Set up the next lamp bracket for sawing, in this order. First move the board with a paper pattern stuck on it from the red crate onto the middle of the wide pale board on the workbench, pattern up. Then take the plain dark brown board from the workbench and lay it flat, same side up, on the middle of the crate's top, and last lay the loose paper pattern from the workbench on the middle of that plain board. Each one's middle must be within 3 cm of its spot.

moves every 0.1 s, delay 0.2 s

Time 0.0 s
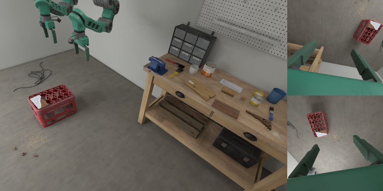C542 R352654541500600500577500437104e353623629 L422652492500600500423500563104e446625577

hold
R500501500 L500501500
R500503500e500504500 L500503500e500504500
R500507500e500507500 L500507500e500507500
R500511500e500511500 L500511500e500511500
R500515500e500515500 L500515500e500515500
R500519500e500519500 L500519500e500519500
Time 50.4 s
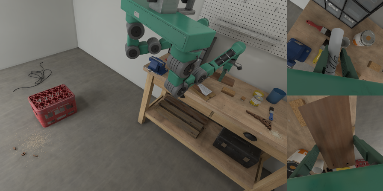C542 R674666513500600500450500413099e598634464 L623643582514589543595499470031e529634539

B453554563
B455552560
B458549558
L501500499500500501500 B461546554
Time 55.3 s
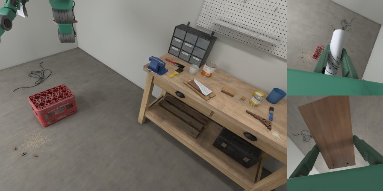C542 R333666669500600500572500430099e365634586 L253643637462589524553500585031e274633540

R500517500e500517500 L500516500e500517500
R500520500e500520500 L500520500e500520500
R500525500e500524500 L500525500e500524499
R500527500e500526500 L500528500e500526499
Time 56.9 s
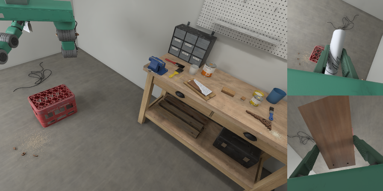C542 R333702669500600500572500430099e365670585 L253679637462589524553500585031e273669539

R500522500e500523500 L500523500e500523500
R500523500e500523500 L500523500e500524500
R500524500e500523500 L500524501e500524500
R500523500e500523500 L500524500e500523500
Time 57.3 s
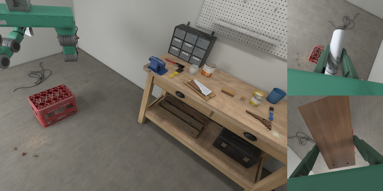C542 R333711669500600500572500430099e365679585 L253688637462589524553500585031e273678539

R500521500e500522500 L500522500e500522500
R500521501e500522500 L500521500e500522500
R500521501e500521500 L500522501e500522501
R500519500e500519500 L500520500e500521501
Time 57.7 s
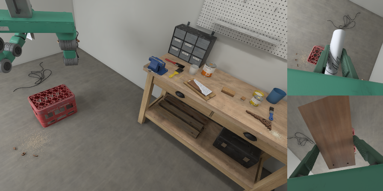C542 R333721669500600500572500430099e365688585 L253698637462589524553500585031e273687539

R500514500e500516500 L500515500e500518501
R500509500e500512501 L500509500e501512502
hold
hold
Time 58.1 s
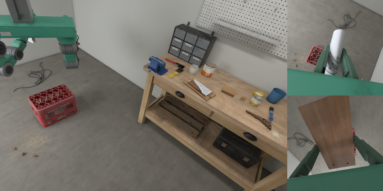C542 R333726669500600500572500430099e365695586 L253704637462589524553500585031e274694540

Re500500500 Le500500500
R500501500
hold
hold
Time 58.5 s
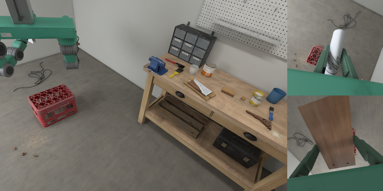C542 R333727669500600500572500430099e365695586 L253704637462589524553500585031e274695540

R496511493 L498507498
R491523485e500508494 L497516495500501500500e498518495
R486539474 L494527490500502500500
R483544469 L493532486500502500500
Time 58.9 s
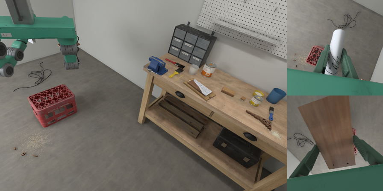C542 R331731667500600500571500430099e365698583 L253706636462589524554500584031e273697539

R482548467 L492535486500502500500
R482549467 L492538486500502500500
R482548468 L492538487500503500500
R482548468 L492538486
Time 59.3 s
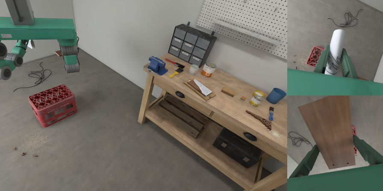C542 R325749654500600500572500430099e366710573 L250720631463589525556500583031e272707531

R482549468 L491539486500502500500
R482549468 L491539486500502500500
R482548468 L492538486500503500500
R481548468 L492538486500503500500
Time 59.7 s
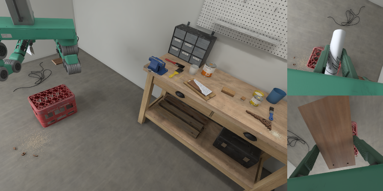C542 R318768641500600500571500430099e369721563 L247735625464589527559500581031e271715521

R482548468 L492538486500503500500
R482548468500501500500 L492539486
R482548468 L491538487500502500500
R482549468 L492538487500502500500
